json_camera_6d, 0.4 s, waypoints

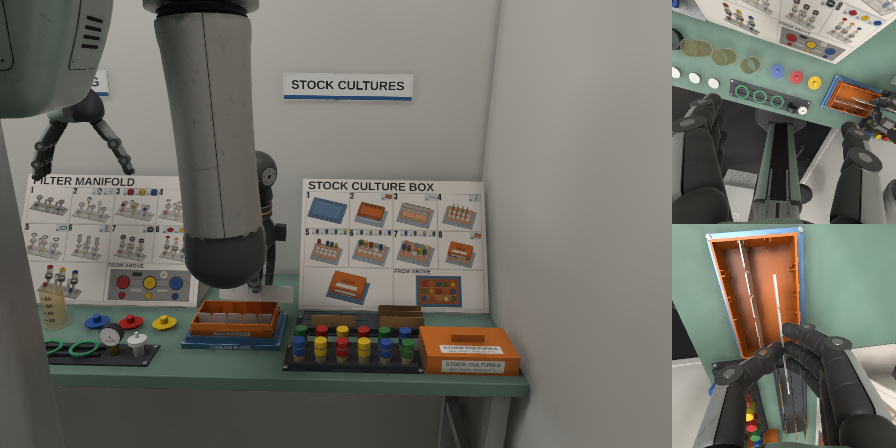R -159 118 988, -6 91 40, 4 -40 92, 0, tips 0 -8 144, 23 6 146, 0 6 147, -23 7 146. L -466 -105 914, -1 95 31, 98 -5 19, 126, tips 0 76 145, 23 -74 147, 0 -74 147, -23 -74 147. Base. Camera 529, 1 -95 -32
{"right": {"position": [-0.159, 0.118, 0.988], "rotation": [-0.998, -0.070, 0.008, 0.035, -0.401, 0.915], "gripper": 0.000, "thumb": [0.000, -0.008, 0.144], "index": [0.023, 0.006, 0.146], "middle": [0.000, 0.006, 0.147], "ring": [-0.023, 0.007, 0.146]}, "left": {"position": [-0.466, -0.105, 0.914], "rotation": [-0.191, -0.310, 0.932, 0.982, -0.047, 0.185], "gripper": 0.126, "thumb": [0.000, 0.076, 0.145], "index": [0.023, -0.074, 0.147], "middle": [0.000, -0.074, 0.147], "ring": [-0.023, -0.074, 0.147]}, "base": [0.000, 0.000, 0.000]}

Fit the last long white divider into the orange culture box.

{"right": {"position": [-0.199, 0.126, 0.988], "rotation": [-0.997, -0.073, 0.004, 0.034, -0.412, 0.911], "gripper": 0.001, "thumb": [0.000, 0.001, 0.139], "index": [0.023, 0.002, 0.144], "middle": [0.000, 0.001, 0.144], "ring": [-0.023, 0.003, 0.145]}, "left": {"position": [-0.466, -0.105, 0.914], "rotation": [-0.191, -0.309, 0.932, 0.982, -0.048, 0.185], "gripper": 0.126, "thumb": [0.000, 0.076, 0.145], "index": [0.023, -0.074, 0.147], "middle": [0.000, -0.074, 0.147], "ring": [-0.023, -0.074, 0.147]}, "base": [0.000, 0.000, 0.000]}
